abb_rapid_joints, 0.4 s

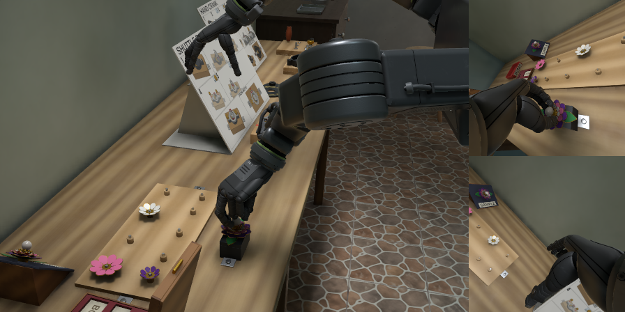R joints 119 26 -112 100 77 -67 78, 566 -56 269, 0 0 -100, 100 0 0, 81, tips 13 -10 103, 18 89 104, 3 90 105, -11 90 102, -24 88 86. L joints 100 36 -125 118 50 -80 130, 484 167 67, -1 -3 -100, -81 -58 2, 17, tips 12 -25 104, 20 -54 105, 5 -55 105, -9 -35 54, -18 -33 49. Torso joints 706. Base. Camera 375 938 582, 13 -88 -45, -99 -15 1
T_ROB_R: MoveAbsJ [118.7,26.4,-111.7,100.3,77.2,-66.8,78.0], vmax, fine, tool0;
T_ROB_R: g_MoveTo 80.6;
T_ROB_R: Set_thumb [12.5,-10.4,103.3];
T_ROB_R: Set_index [17.8,89.0,104.3];
T_ROB_R: Set_middle [3.3,89.6,105.3];
T_ROB_R: Set_ring [-10.6,89.9,102.2];
T_ROB_R: Set_little [-23.7,87.8,85.8];
T_ROB_L: MoveAbsJ [99.7,35.6,-125.2,118.2,50.5,-79.8,129.5], vmax, fine, tool0;
T_ROB_L: g_MoveTo 17.5;
T_ROB_L: Set_thumb [12.3,-24.5,104.1];
T_ROB_L: Set_index [19.8,-54.1,104.9];
T_ROB_L: Set_middle [5.4,-55.1,105.2];
T_ROB_L: Set_ring [-8.5,-35.0,53.6];
T_ROB_L: Set_little [-18.0,-32.8,49.4];
Set_torso [706.4];
Set_base [0.0,0.0,0.0];

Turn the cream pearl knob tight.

T_ROB_R: MoveAbsJ [118.9,26.4,-111.7,100.3,77.3,-66.8,77.9], vmax, fine, tool0;
T_ROB_L: MoveAbsJ [107.4,22.4,-134.3,110.2,71.1,-80.6,150.3], vmax, fine, tool0;
T_ROB_L: g_MoveTo 9.5;
T_ROB_L: Set_thumb [12.3,-30.9,104.2];
T_ROB_L: Set_index [19.9,-47.6,105.0];
T_ROB_L: Set_middle [5.2,-54.7,105.1];
T_ROB_L: Set_ring [-8.6,-34.0,55.3];
T_ROB_L: Set_little [-17.7,-32.8,49.7];
Set_torso [705.4];
Set_base [-0.2,0.0,0.0];
